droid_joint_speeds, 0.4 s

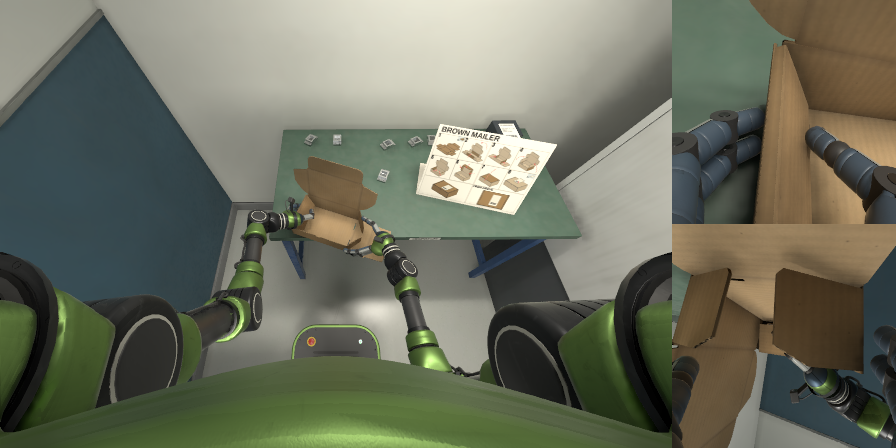R joints -3 -17 89 116 -15 123, 495 -78 71, 51 74 -45, -86 46 -22, 126, tips 0 -73 145, 12 72 146, -12 72 146. L joints 7 11 61 71 -71 19, 631 129 34, 71 -35 -61, -36 -93 11, 30, tips 0 24 146, 12 -22 147, -12 -23 147. Torso joints 746. Base. Head 0 62. Camera 97 0 912, 47 0 -88, 0 -100 0

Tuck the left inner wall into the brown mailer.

[0.16, 0.00, -0.02, -0.17, -0.15, 0.13, 0.00, 0.000, -0.014, -0.005, 0.000, 0.012, -0.005, 0.000, 0.012, -0.005, 0.00, 0.00, 0.00, 0.00, 0.00, 0.00, 0.79, 0.000, 0.000, 0.000, 0.000, 0.000, 0.000, 0.000, 0.000, 0.000, 0.000, 0.000, 0.000, 0.000, 0.00, 0.00]
